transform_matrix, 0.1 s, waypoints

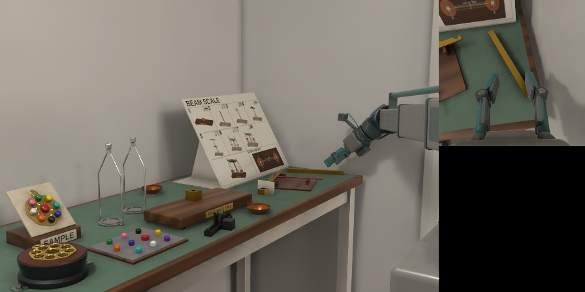R 695 -867 51, 74 -7 -67, -10 -100 0, 46. Base. Camera -23 765 385, 58 -80 -16, -81 -59 0
matrix: 0.665 -0.100 0.740 0.695 -0.066 -0.995 -0.075 -0.867 0.744 0.001 -0.668 0.051; gripper: 0.046
base: 0.000 0.000 0.000

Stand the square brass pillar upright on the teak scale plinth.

matrix: 0.664 -0.110 0.740 0.723 -0.072 -0.994 -0.084 -0.869 0.745 0.003 -0.667 0.022
